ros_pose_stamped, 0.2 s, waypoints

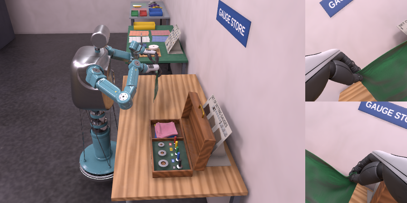R 502 -117 319, 39 38 -84, 91 1 42, 0, tips 17 43 125, 23 53 126, 5 47 125. L 502 108 316, 42 -15 -89, -91 -1 -42, 0, tips 15 -41 125, 24 -49 125, 8 -49 125. Base. Camera 368 -1783 1143, 5 84 -53, 100 -5 0
right_pose: {position: {x: 0.5015, y: -0.1171, z: 0.3190}, orientation: {x: 0.646, y: 0.709, z: 0.282, w: 0.016}}
right_gripper: {position: 0.0000}
right_thumb: {thumb_x: 0.0167, thumb_y: 0.0431, thumb_z: 0.1247}
right_index: {index_x: 0.0234, index_y: 0.0527, index_z: 0.1263}
right_middle: {middle_x: 0.0053, middle_y: 0.0469, middle_z: 0.1250}
left_pose: {position: {x: 0.5017, y: 0.1078, z: 0.3160}, orientation: {x: -0.679, y: 0.697, z: -0.207, w: 0.100}}
left_gripper: {position: 0.0000}
left_thumb: {thumb_x: 0.0154, thumb_y: -0.0413, thumb_z: 0.1247}
left_index: {index_x: 0.0240, index_y: -0.0495, index_z: 0.1255}
left_middle: {middle_x: 0.0078, middle_y: -0.0486, middle_z: 0.1251}
base: {forward: 0.0000, left: 0.0000, turn_left: 0.000}

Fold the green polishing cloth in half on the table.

right_pose: {position: {x: 0.5010, y: -0.1171, z: 0.3178}, orientation: {x: 0.650, y: 0.707, z: 0.280, w: 0.017}}
right_thumb: {thumb_x: 0.0173, thumb_y: 0.0658, thumb_z: 0.1149}
right_index: {index_x: 0.0212, index_y: 0.0398, index_z: 0.1208}
right_middle: {middle_x: 0.0049, middle_y: 0.0370, middle_z: 0.1190}
left_pose: {position: {x: 0.5017, y: 0.1091, z: 0.3179}, orientation: {x: -0.678, y: 0.699, z: -0.201, w: 0.106}}
left_gripper: {position: 0.0004}
left_thumb: {thumb_x: 0.0179, thumb_y: -0.0646, thumb_z: 0.1148}
left_index: {index_x: 0.0209, index_y: -0.0382, index_z: 0.1204}
left_middle: {middle_x: 0.0050, middle_y: -0.0384, middle_z: 0.1192}
base: {forward: 0.0000, left: -0.0002, turn_left: 0.000}
